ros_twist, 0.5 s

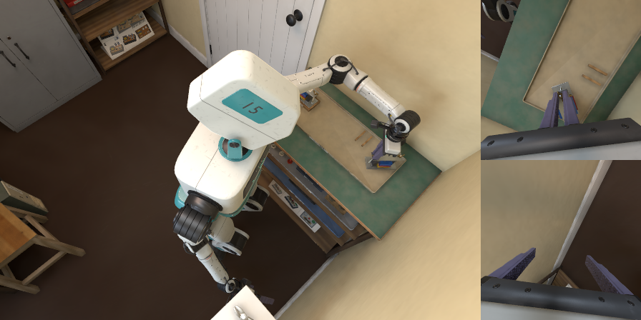R 344 -300 412, 62 14 -77, -78 11 -61, 128. L 525 373 890, 1 -1 -100, -25 97 -1, 11. Base. Camera 257 -356 2038, -18 37 -91, 90 44 0

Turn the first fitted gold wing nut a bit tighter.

right_twist: {linear: {x: 0.000, y: 0.000, z: 0.000}, angular: {x: 0.00, y: 0.00, z: 0.00}}
right_gripper: {position: 0.128}
left_twist: {linear: {x: 0.000, y: 0.001, z: 0.009}, angular: {x: 0.00, y: 0.01, z: -0.01}}
left_gripper: {position: 0.068}
cmd_vel: {linear: {x: 0.000, y: 0.000}, angular: {z: 0.000}}
